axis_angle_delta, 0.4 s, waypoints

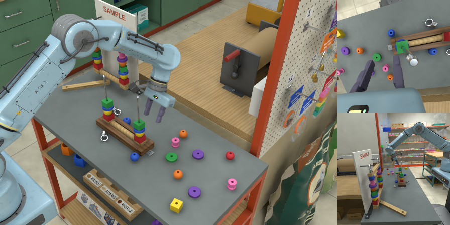R 584 -87 164, -44 0 -90, 0 100 0, 45. Camera -66 -765 963, 57 51 -65, 68 -73 2

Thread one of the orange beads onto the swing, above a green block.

position: -1.4 -13.3 -8.2; rotation: -0.04 0.67 0.74 5.2
